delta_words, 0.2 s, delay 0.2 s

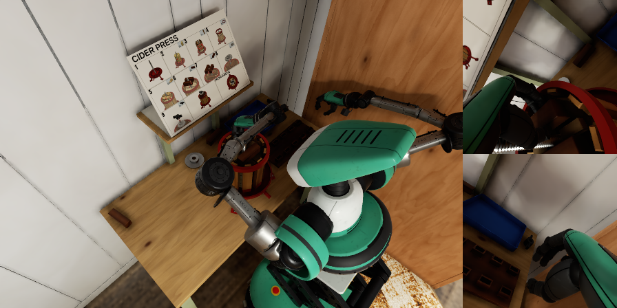R 412 951 969, -19 96 21, -67 -28 69, 28, tips 15 25 124, 24 68 125, 6 68 125, -10 40 66, -22 39 59. L 30 879 739, -23 95 -20, 73 4 -68, 27, tips 15 -25 124, 24 -67 125, 6 -67 126, -10 -43 56, -22 -42 51. Base. Camera 1168, -1 80 60, 100 1 0

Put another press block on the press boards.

R right 0 open 1t500500500i500500500m500499500r500500500l500500499 L left 1 down 11 close 15t501481495i499508498m500509496r500500500l501500500
